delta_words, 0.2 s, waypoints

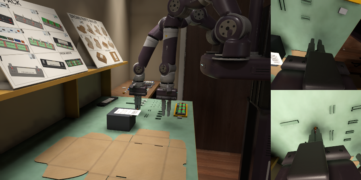R 16 350 1168, -2 100 0, 97 2 -24, 5. L 154 328 991, 0 100 0, 97 0 -24, 13. Base. Camera 384, 0 21 98, 100 -1 0

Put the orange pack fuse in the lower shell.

R right 107 up 23 away 54 tipright 1 close 5 L away 1 tipaway 0 B500500500
